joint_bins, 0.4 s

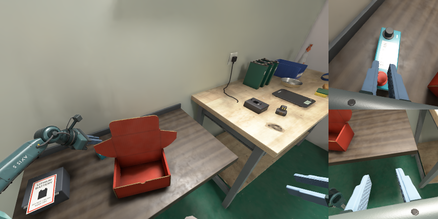R joints -17 37 34 132 -100 84 -33, 360 -309 231, 53 53 -66, 71 -70 1, 45. L joints 5 52 -5 87 -102 53 -38, 512 414 98, 60 -35 -72, -50 -86 0, 17. Torso joints 472. Base. Head 10 36. Camera 115 15 616, 80 14 -59, 17 -99 0

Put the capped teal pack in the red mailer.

128 128 128 128 128 128 128 105 190 124 82 111 94 181 163 174 128 128 128 128 128 128
